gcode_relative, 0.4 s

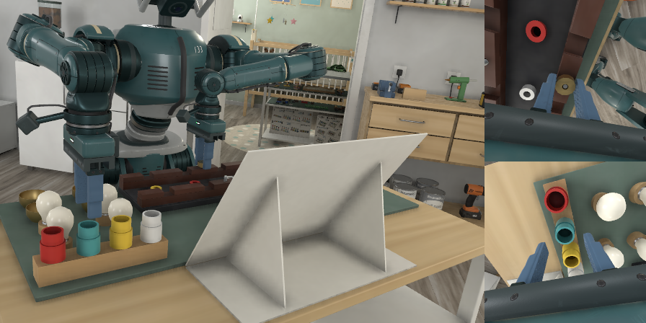R 596 -404 132, 0 0 -100, -100 2 0, 54. L 312 -13 70, 0 0 -100, -100 -4 0, 27. Base. Camera 1290 -630 444, -76 58 -30, 58 81 10

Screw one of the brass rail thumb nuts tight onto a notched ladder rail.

T2 G91 G1 X0.0 Y-0.1 Z0.1 A0.1 B0.0 C-1.2 S37.1
